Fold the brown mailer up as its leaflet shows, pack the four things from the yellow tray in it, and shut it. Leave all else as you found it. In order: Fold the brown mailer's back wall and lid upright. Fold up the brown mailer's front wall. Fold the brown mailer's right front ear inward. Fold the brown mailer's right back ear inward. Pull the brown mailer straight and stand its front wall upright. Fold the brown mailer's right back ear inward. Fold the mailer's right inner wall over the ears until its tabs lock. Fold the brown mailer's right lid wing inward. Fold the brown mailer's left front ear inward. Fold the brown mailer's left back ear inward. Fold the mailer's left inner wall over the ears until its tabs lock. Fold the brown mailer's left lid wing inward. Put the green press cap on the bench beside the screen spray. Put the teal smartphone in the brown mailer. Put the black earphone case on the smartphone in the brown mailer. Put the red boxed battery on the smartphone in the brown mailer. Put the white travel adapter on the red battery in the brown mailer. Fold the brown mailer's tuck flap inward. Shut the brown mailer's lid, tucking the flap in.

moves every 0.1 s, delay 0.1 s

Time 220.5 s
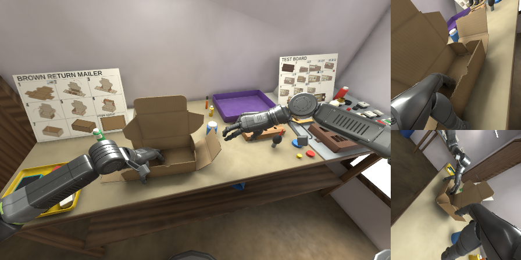C544 R543603349478593528403480490092t515494625i523598627m506604625r490540565l479539559e625561282 L460631329506600496455499411096t516507623i521395624m504394626r487394622l472396602e386592260

R498514500500498507500t500500499i500505499m500499500r500500501l500500501
R497520499500498507500t500503500i500503499m500495500 Lt499499501
R494523498500498507500t500500499i500503498
R491523498499498507500t500503500i500499499
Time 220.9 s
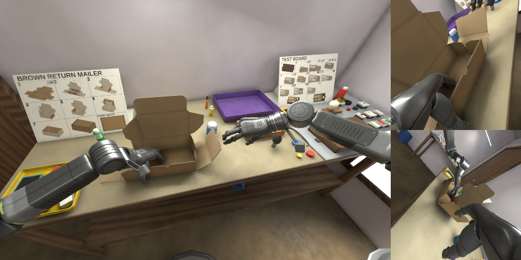C544 R542611349468591527405470487085t515497625i523596627m506598625r490540566l479539560e625564281 L460631329506600496455499411096t515508623i521395624m504394625r487394622l472396602e385592260

R485518497499498507500i501497498m500495500
R480512496500498505500t500506501i501505499m500497500r500500499l500500499
R475507495500498506500t500501500i501508498r500501500
R472503495500498507500t500503500i500502499m500495500r500501500 Lm503516503
